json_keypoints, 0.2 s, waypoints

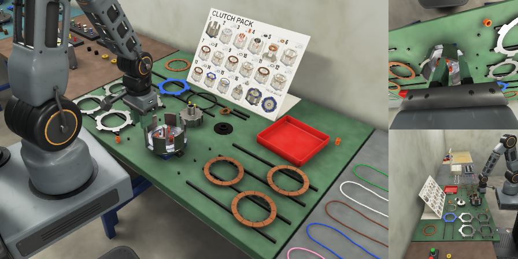R 330 76 114, 0 0 -100, -12 99 0, 24. Base. Camera -58 -631 703, 50 60 -62, 77 -64 -1
{"arm": {"points": [329.6, 76.1, 233.5, 332.4, 54.1, 113.6, 327.2, 97.7, 113.5]}, "base": [0.0, 0.0, 0.000]}

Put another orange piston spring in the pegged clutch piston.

{"arm": {"points": [311.5, 103.2, 224.8, 308.1, 81.8, 104.8, 316.1, 125.0, 104.9]}, "base": [-0.1, 0.0, 0.000]}
